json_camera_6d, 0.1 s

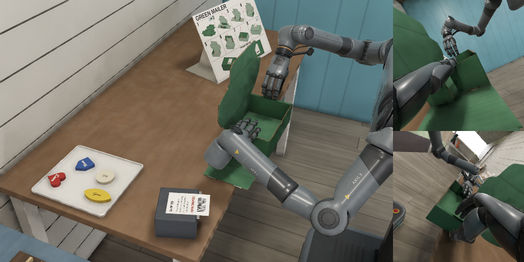R 297 -141 1536, -8 87 48, -48 39 -79, 41, tips 16 18 124, 26 76 125, 6 76 127, -15 76 121. L 173 64 1404, 35 45 82, -25 89 -38, 26, tips 54 -105 74, 33 -143 97, 6 -153 101, -22 -142 100. Base. Camera 1682, 1 -80 -60
{"right": {"position": [0.297, -0.141, 1.536], "rotation": [0.872, 0.298, -0.388, -0.482, 0.388, -0.785], "gripper": 0.041, "thumb": [0.016, 0.018, 0.124], "index": [0.026, 0.076, 0.125], "middle": [0.006, 0.076, 0.127], "ring": [-0.015, 0.076, 0.121]}, "left": {"position": [0.173, 0.064, 1.404], "rotation": [0.904, 0.076, -0.421, -0.251, 0.891, -0.378], "gripper": 0.026, "thumb": [0.054, -0.105, 0.074], "index": [0.033, -0.143, 0.097], "middle": [0.006, -0.153, 0.101], "ring": [-0.022, -0.142, 0.100]}, "base": [0.000, 0.000, 0.000]}

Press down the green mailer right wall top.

{"right": {"position": [0.285, -0.140, 1.518], "rotation": [0.821, 0.340, -0.459, -0.567, 0.389, -0.726], "gripper": 0.068, "thumb": [0.016, 0.004, 0.124], "index": [0.027, 0.089, 0.125], "middle": [0.006, 0.094, 0.126], "ring": [-0.016, 0.089, 0.121]}, "left": {"position": [0.174, 0.071, 1.409], "rotation": [0.900, 0.059, -0.432, -0.242, 0.892, -0.382], "gripper": 0.029, "thumb": [0.059, -0.102, 0.073], "index": [0.033, -0.143, 0.097], "middle": [0.006, -0.153, 0.101], "ring": [-0.022, -0.145, 0.096]}, "base": [0.000, 0.000, 0.000]}
